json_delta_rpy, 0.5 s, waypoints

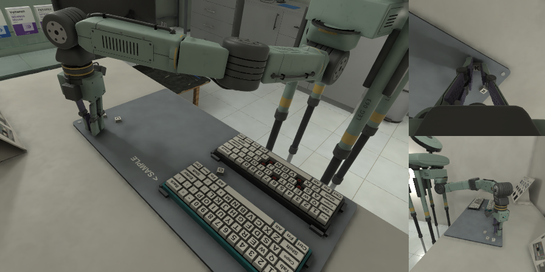R 839 -246 31, 0 1 -100, 61 -79 -1, 15. Camera 949 334 440, -51 -59 -62, -79 60 8

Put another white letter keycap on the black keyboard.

{"arm": {"position": {"x": -37.5, "y": 47.8, "z": 38.8}, "grip": 0.11}}
